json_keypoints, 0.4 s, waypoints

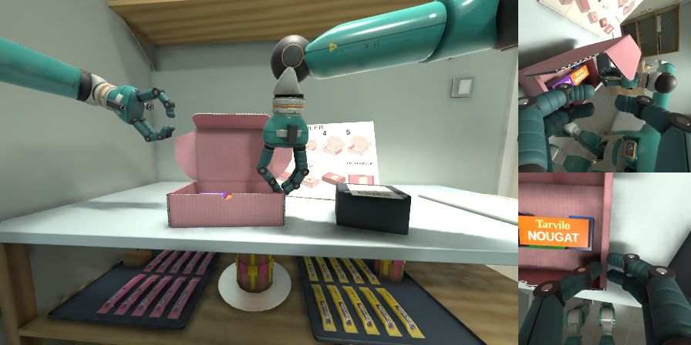R 545 -112 879, 24 0 -97, 0 -100 0, 4, tips 0 -11 143, 12 11 144, -12 10 145. L 650 140 1025, -13 -91 -38, -35 -32 88, 21, tips 0 20 129, 12 -18 130, -12 -18 130. Base. Head -8 6. Camera 184 -13 948, 98 -14 -11, -14 -99 0
{"right": {"points": [515.9, -111.6, 995.7, 544.9, -99.6, 879.3, 545.0, -123.7, 879.3], "thumb": [0.0, -11.1, 143.2], "index": [11.5, 10.5, 144.4], "middle": [-11.5, 9.7, 144.9]}, "left": {"points": [665.7, 249.4, 1070.6, 642.4, 133.2, 1042.9, 656.9, 146.2, 1006.7], "thumb": [0.0, 19.9, 129.4], "index": [11.5, -18.5, 130.2], "middle": [-11.5, -18.2, 130.3]}, "base": [0.0, 0.0, 0.000], "head": [-0.138, 0.106]}

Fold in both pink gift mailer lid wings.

{"right": {"points": [515.5, -114.5, 1023.8, 544.5, -104.6, 907.4, 544.6, -124.6, 907.4], "thumb": [0.0, 5.0, 136.2], "index": [11.5, -1.2, 140.2], "middle": [-11.5, -4.3, 139.4]}, "left": {"points": [673.9, 246.8, 1091.6, 641.6, 142.9, 1037.0, 669.0, 156.5, 1010.1], "index": [11.5, -18.6, 130.2], "middle": [-11.5, -19.2, 130.3]}, "base": [0.2, -0.3, 0.000]}
